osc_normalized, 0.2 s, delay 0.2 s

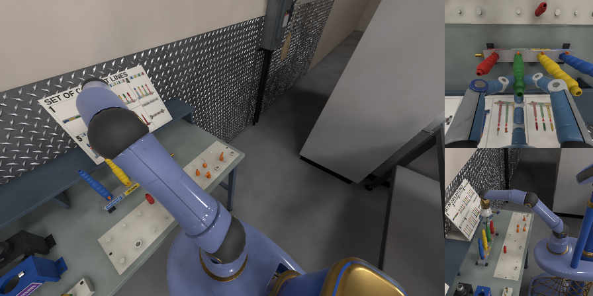R 594 -22 225, 1 2 -100, 49 87 2, 20, tips 0 -17 145, 16 9 145, -17 10 145. Base. Camera -10 90 729, 43 -52 -74, -77 -64 0

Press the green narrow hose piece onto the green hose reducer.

[0.000, 0.001, 0.089, 0.000, 0.000, 0.000, 0.46, 0.000, -0.063, 0.015, 0.054, 0.032, 0.003, -0.034, 0.021, 0.003, 0.000, 0.000, 0.000]
